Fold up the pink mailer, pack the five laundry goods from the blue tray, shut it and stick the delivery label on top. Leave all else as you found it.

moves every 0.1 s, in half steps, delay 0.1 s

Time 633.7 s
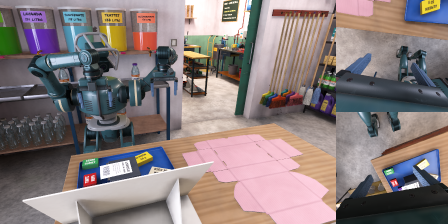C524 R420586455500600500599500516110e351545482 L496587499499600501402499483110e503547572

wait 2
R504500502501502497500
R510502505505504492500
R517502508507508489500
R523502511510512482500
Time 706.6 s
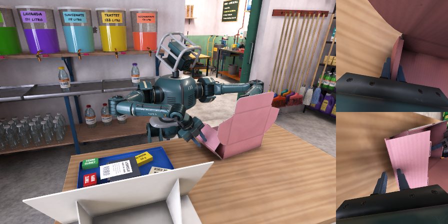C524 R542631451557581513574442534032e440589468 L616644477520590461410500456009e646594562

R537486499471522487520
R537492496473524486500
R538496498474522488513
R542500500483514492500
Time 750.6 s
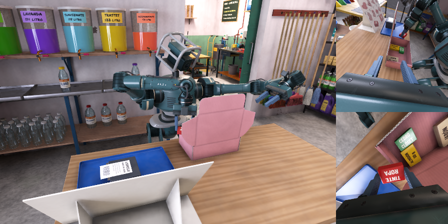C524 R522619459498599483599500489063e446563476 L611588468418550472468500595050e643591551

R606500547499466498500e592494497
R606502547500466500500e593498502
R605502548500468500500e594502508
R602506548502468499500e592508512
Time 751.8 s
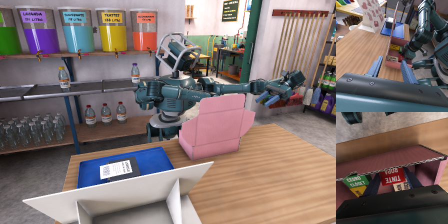C524 R561642477506598483595499531063e486572475 L611588469418550472468500595050e643592551

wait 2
R498506501
R496500505
R495500508
R495502508
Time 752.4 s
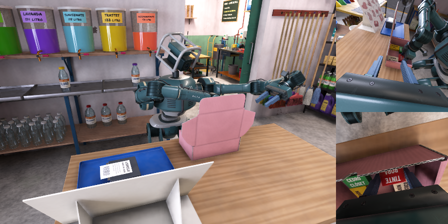C524 R561642478506598483595499531063e486572475 L611588468418550472468500595050e643592551

R498506504
R499512503
hold
hold
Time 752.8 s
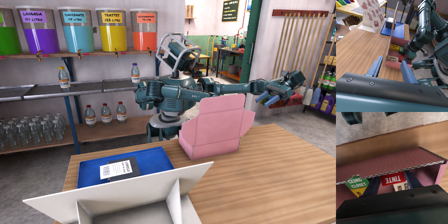C524 R561642479506598483595499531063e486572475 L611588468418550472468500595050e643592551

hold
R499506506514500503500
R498502508526500508500
R498498504531500509500
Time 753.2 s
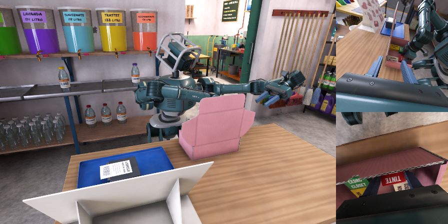C524 R561643479505599486595499531063e486573474 L611588468418550472468500595050e643592551

R499496503530500507500
R500498500529500508500
R501502497529500508500
R501504497530498510500
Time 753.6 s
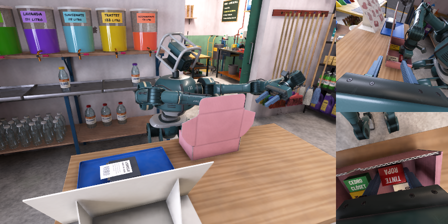C524 R560643480499600508595499531063e487579472 L611588468418550472468500595050e643592551

R501506497527498509500e519526500
R502504499518500506500
hold
hold
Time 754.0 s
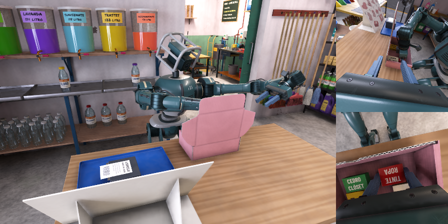C524 R561644479493596526595499531063e490585472 L611588468418550472468500595050e643591551

hold
R500504500500500500490
R499506498500500500511
hold
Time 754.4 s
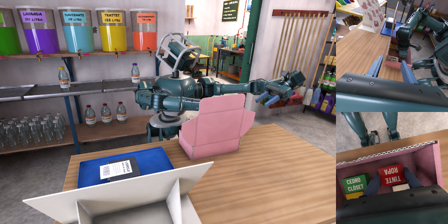C524 R561644479493596526595499531062e490585472 L611588468418550472468500595050e643591552

hold
hold
R500494500497500499500
R498454497489500497500
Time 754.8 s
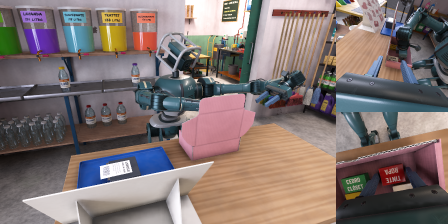C524 R561644479493596526595499531074e490585472 L611588468418550472468500595050e643591552

R496412493478500495478
R490390487472500493500e477420519
R479398480474500492500e468426517
R451432462480500494500e440450502
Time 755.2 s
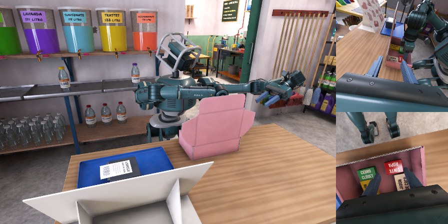C524 R559626477497599511595500531060e487575474 L611588468418550472468500595050e643592551

R423470447485498495500e414476487
R405492436489498497500e402494482
R402498436491498496500e400502486
R405500436492500498500e403506491
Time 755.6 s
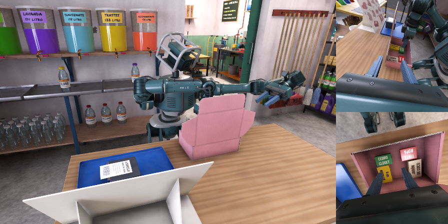C524 R543620466500600500595500532052e471568473 L611588468418550472468500595050e643592551

R404502435492500498500e406508496
R404502435489500497500e408512503
R405502436489498497500e409514509
R405500436491498496500e414516513
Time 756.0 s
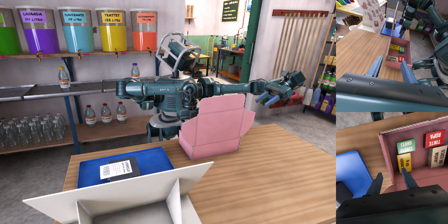C524 R522620452503600493595499533052e450570472 L611588468418550472468500595050e643592551

R405500436491498496500e418518515
R403500437489500497500e423520519
R403502437490500499500e428522521
R404500435492500498500e435522524
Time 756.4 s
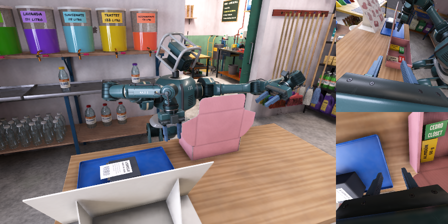C524 R502620439506599486594499534052e432574475 L611588468418550472468500595050e643592551

R404500435491498496500e440522525
R405500436489498497500e445524525
R405500436489500497500e451524523
R405500436491500496500e458520523
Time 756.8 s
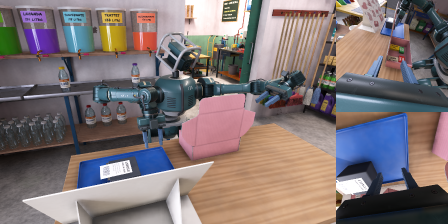C524 R482620426508598480594500535052e419578480 L611588468418550472468500595050e643592551

R404500435491500496500
R405500436489498497500
R405500436489498497500
R405500436489500497500
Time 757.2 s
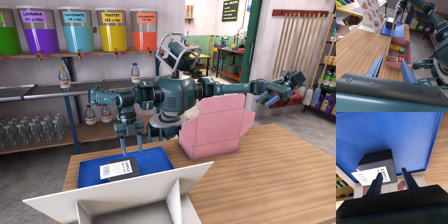C524 R461621412511596473593500536052e411583485 L611588468418550472468500595050e643592551

R405500436489500497500e488508507
R405500436489500497500e495504503
R404498435489498497500e502506496
R405500436491498496500e512506488
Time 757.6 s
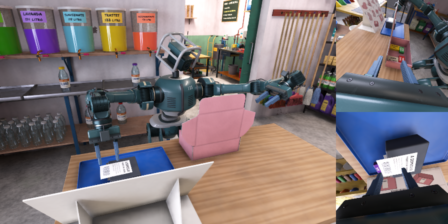C524 R441621399513593466593500536052e408585486 L611588468418550472468500595050e643592551

R411500439491500496500
R444500462
R482500485496500500500
hold
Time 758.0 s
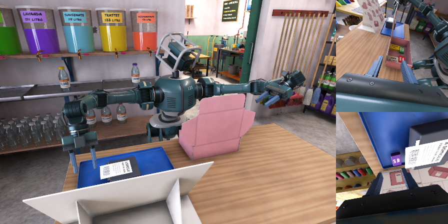C524 R426621389515591462593499537052e412587483 L611588468418550472468500595050e643592551

hold
R500500500
hold
R500514488
R496542467496502498500
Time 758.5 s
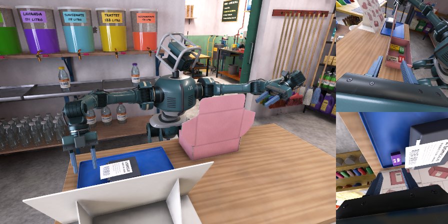C524 R426621389515591461593500537052e411587483 L611588468418550472468500595050e643592551

R497560457493502497500
R499560461
R506550468
R508548471
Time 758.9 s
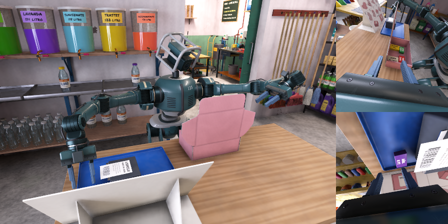C524 R426632381516590459593500536052e416591479 L611588468418550472468500595050e643592551

R508536479
hold
R502502499
R498500501
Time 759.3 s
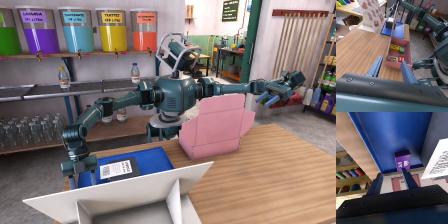C524 R427638378516590459593500536052e421594475 L611588468418550472468500595050e643592551

hold
R500504500
R500506500
R500510500
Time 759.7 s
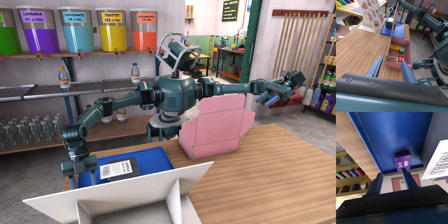C524 R427639378516590459593500536052e421594475 L611588468418550472468500595050e643592551

R500512500
R500512500
R499512498
R500512500
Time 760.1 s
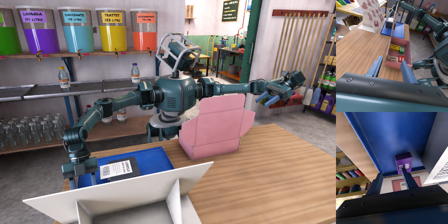C524 R427641378516590459593500536052e420595475 L611588468418550472468500595050e643592551

R500500500
hold
hold
hold
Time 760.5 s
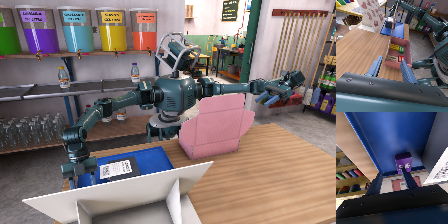C524 R427641378516590459593500536052e420595475 L611588468418550472468500595050e643592551

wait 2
R500504500
R498506501
R488506507
R476506515
R467506518
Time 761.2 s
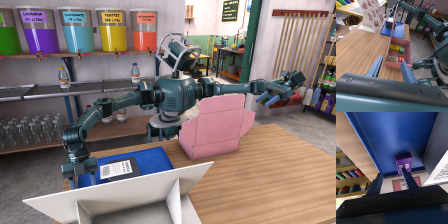C524 R426641379516590458593500536052e419596476 L611588468418550472468500595050e643592551

R467506518
R468506520
R473502521
R501484532
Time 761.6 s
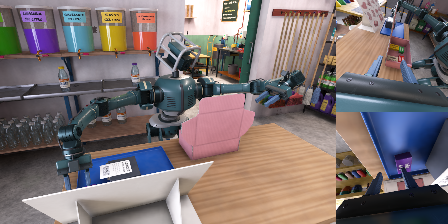C524 R420641383516590459593500536052e414596480 L611588468418550472468500595050e643592551

R531464542
R532466532
hold
hold
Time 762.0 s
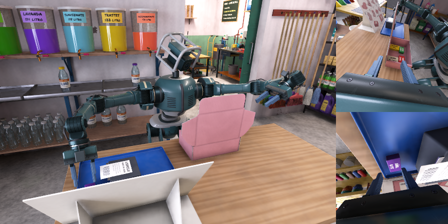C524 R424636389516590458593500536052e407595486 L611588469418550472468500595050e643592551

R500502500
hold
R501500502503500501497
R502498503513498506500
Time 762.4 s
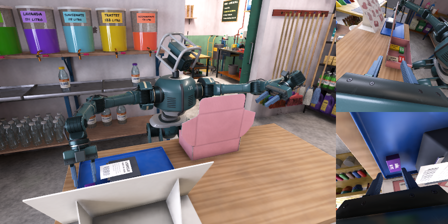C524 R423636389516590459593500536051e407595486 L611588468418550472468500595050e643592551

R507498507524498509500
R510510505527498509500
R510528501522498510497
R507544496513498506500
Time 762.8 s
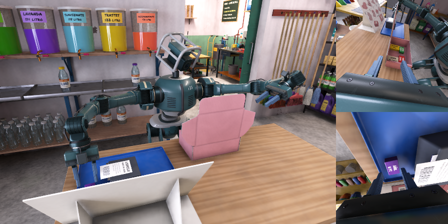C524 R425637390511596474593500537046e414593480 L611588468418550472468500595050e643592551

R505544492506500501497
R503530493
hold
hold
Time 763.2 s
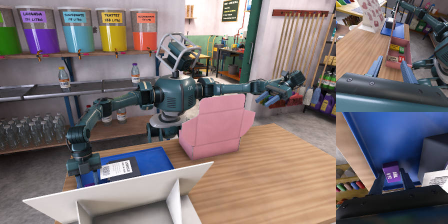C524 R426644389510597478593499538043e419595476 L611588468418550472468500595050e643592551

R500498500498500501497
hold
R499500498500500500497
hold
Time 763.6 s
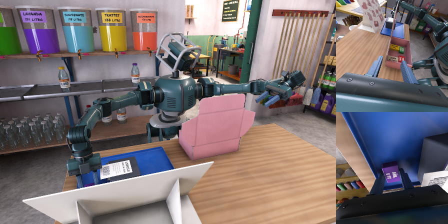C524 R426644389509597477593500538038e418595477 L611588468418550472468500595050e643592551

R500500500500500500497
hold
hold
hold
R495456510e493474507
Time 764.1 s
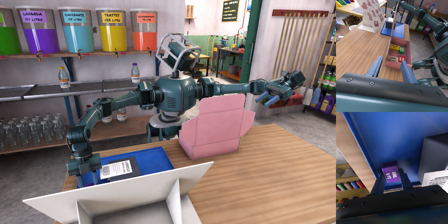C524 R426644389509597477593500538037e419595476 L611588468418550472468500595050e643592551

R492412521
R495388531
R505398535
R534428545
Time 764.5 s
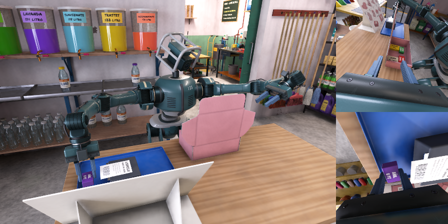C524 R425630393509597477593500538037e416589479 L611588468418550472468500595050e643592551

R567460555
R586486560e468494529
R591498561503502501500
R595502564
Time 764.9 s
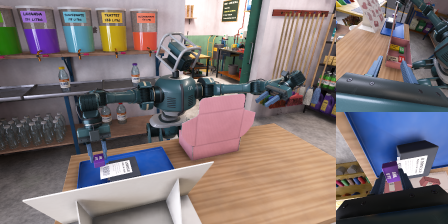C524 R436619403509597477593500537037e410586485 L611588468418550472468500595050e643592551

R597502563
R594502562502502499500
R594504562e507490496
R596504561e514484492
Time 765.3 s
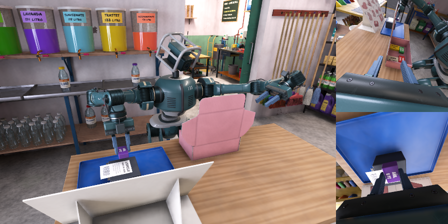C524 R456619416508597477593501536037e408585487 L611588468418550472468500595050e643592551

R596502561e520484487
R596500561502502499500e527482483
R594500562
R593502560
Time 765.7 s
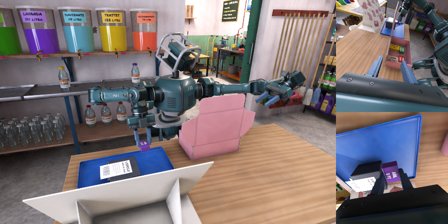C524 R476619429508597477594500535037e412582484 L611588468418550472468500595050e643592551

R595502559
R597502555500502500500
R599500554e569470472
R600500549e575470473
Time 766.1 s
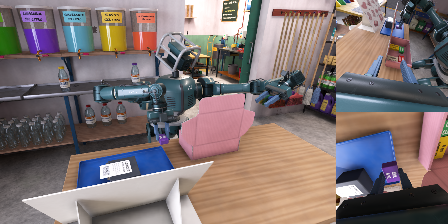C524 R496620441508597477594500534037e422578478 L611588468418550472468500595050e643592551

R603500542502502499500e583472475
R606502536
R606500531
R606500531
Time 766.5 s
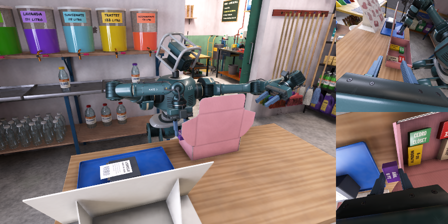C524 R518620450508597477595500533037e440572473 L611588468418550472468500595050e643592551

R606500531500502500500e602484494
R606502531e604484502
R603506531e600492507
R587534519e584512503
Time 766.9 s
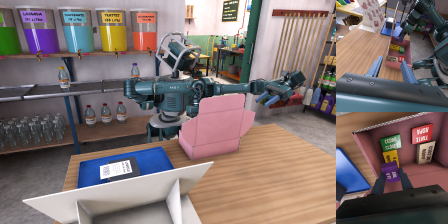C524 R541620457507597477595501532037e462569471 L611588468418550472468500595050e643591551

R565564507499502498500e562530497
R536590494e536542490
R514596489e515544486
R502580492
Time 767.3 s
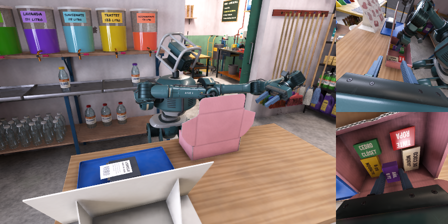C524 R555632459507597477595501531037e476574471 L611588468418550472468500595050e643592551

R501554497
R500526500
hold
R499502498
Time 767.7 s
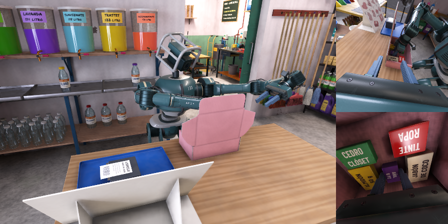C524 R555644458507597477595500531037e477580469 L611588468418550472468500595050e643592551

hold
R500502500500500500511
hold
hold
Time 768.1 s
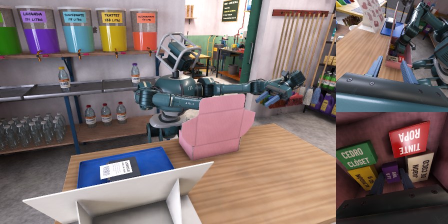C524 R555644458508597476595500531046e477580469 L611588468418550472468500595050e643592551

hold
R500492500
R498454504
R495412510
R489390513500496500503e483446518
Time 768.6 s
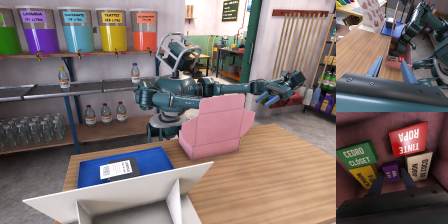C524 R555641458508597477595500531048e477578470 L611588468418550472468500595050e643592551

R480396510499492498500e473448517
R456424501494482494500
R431456495490472492500
R418476489487466489500
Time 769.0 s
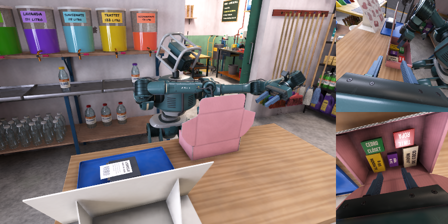C524 R551620460511596475593499537051e469569472 L611588468418550472468500595050e643592551

R420482488487466489500
R420486488487466489500e383518508
R420486488487464489500e384524517
R421486490487464489500e384532524
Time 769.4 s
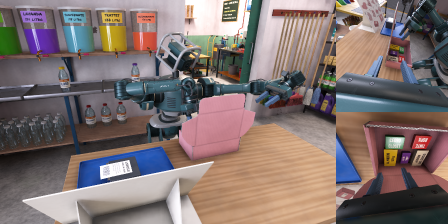C524 R534616458526592471581496559051e445571472 L611588468418550472468500595050e643592551

R421486490487466489500e391538532
R426486487488466488500e398544537
R432486485490464487500e408544542
R444486481490464487500
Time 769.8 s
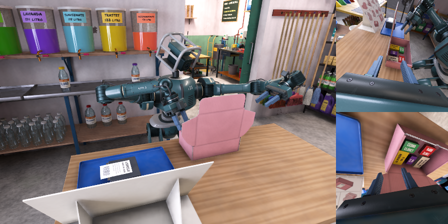C524 R517613455541586471562497578051e421579478 L611588468418550472468500595050e643592551

R457486475492466486509
R470486469492466484500
R479486466494466483500 L493502497500500500490
R485486464494466483500 L465512484
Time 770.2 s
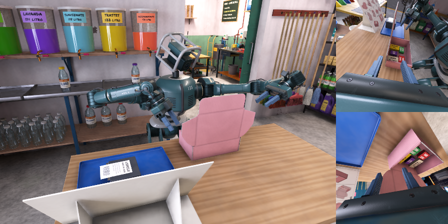C524 R507610451556580478540497591060e408588486 L611588468418550472468500595050e643592551

R491486463496466482500 L434524468
R497488460497466480500 L417532460
R501486460497466480500 L414530459500502500500e488504470
R504486460497466480500 L415532461e487502468
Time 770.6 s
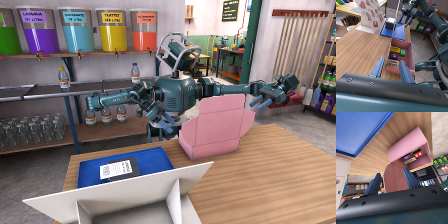C524 R505607443570571492516495599060e407593486 L599592463418550472468500595040e642594548

R504486460497466480500 L420528462500500500460e485500464
R504488457497466480500 L450518476e490502476
R506488456496466482500 L483506492
R513484448496466482500e564504459
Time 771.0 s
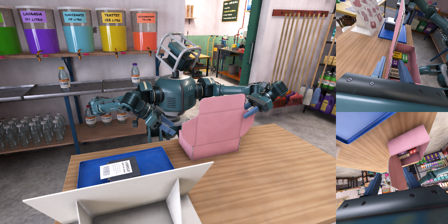C524 R506605434579560510491496599060e413596480 L583598456418550473469500595030e639594542

R522484440497470480500e583496452
R546490437499480487500
R565494449
R566494490
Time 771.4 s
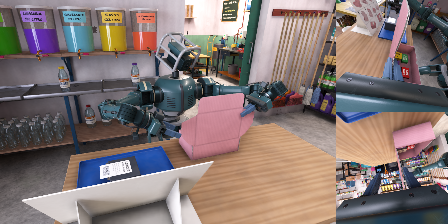C524 R511602422582550527469499595060e430596470 L583598456418550473469500595003e639594542

R552496531
R529500559
R514502564
R517500562500500500500e463500513
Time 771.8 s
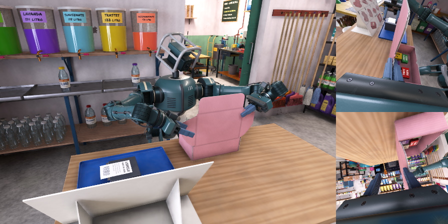C524 R522601426582550527469500595060e434596469 L583598456418550473469500595002e639594542

R537500560500498500490e480496510
R550500554
R556502545500500500460
R563502522500500500460
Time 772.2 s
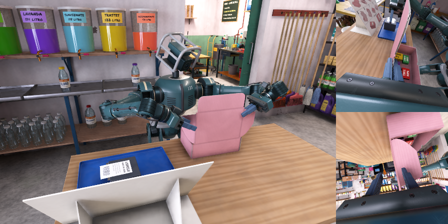C524 R527601438582550527469500595050e429596471 L584598456417550474470500595003e639594542

R559504504
R542504495
hold
hold
